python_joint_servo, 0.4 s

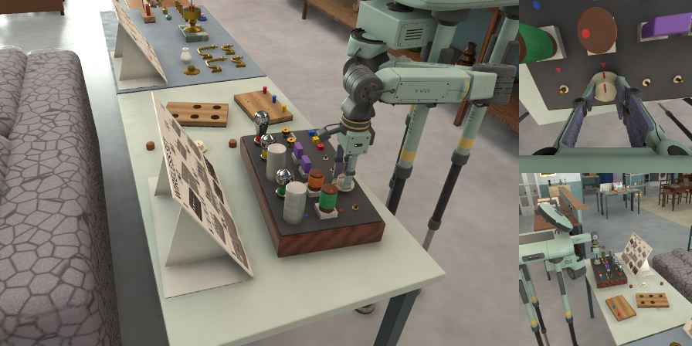R joints -117 102 77 122 73 94 6, 458 318 107, 0 0 -100, -23 -97 0, 32. Torso joints 616. Base. Camera 960 1015 727, -29 -75 -60, -94 34 3
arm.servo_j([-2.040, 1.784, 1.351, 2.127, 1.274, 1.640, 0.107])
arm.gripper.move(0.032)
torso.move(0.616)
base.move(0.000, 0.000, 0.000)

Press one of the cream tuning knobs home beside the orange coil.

arm.servo_j([-2.039, 1.773, 1.371, 2.136, 1.294, 1.627, 0.103])
arm.gripper.move(0.021)
